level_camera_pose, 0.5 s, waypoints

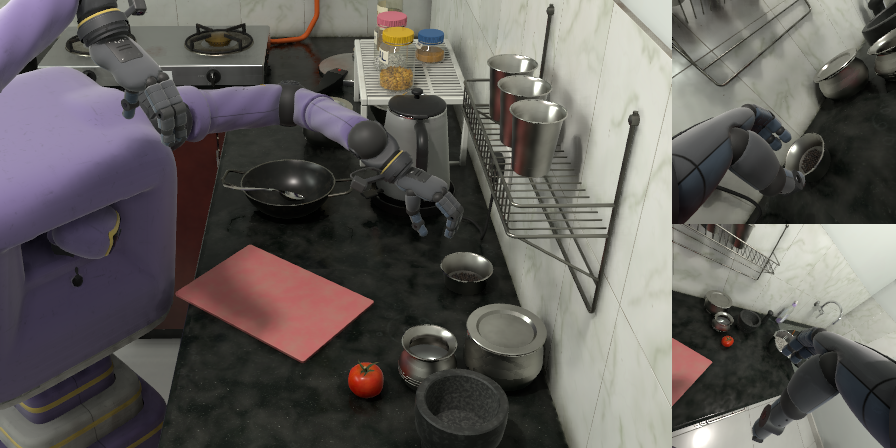R -247 468 994, 0 100 0, 72 0 -69, 83, tips 17 -11 104, 26 92 107, 7 92 107. L 181 793 1238, 29 94 -16, -82 34 46, 41, tips 17 -12 106, 26 -68 107, 7 -68 107. Camera 896, 0 53 84, 100 0 0
R438617498500600500572500431083t500500500i500500500m500500500 L545698559529594484418534546041t500500500i500500500m500500500

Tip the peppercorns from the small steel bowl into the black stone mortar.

L549712558530594484418534546025t500493500i500509500m500509500
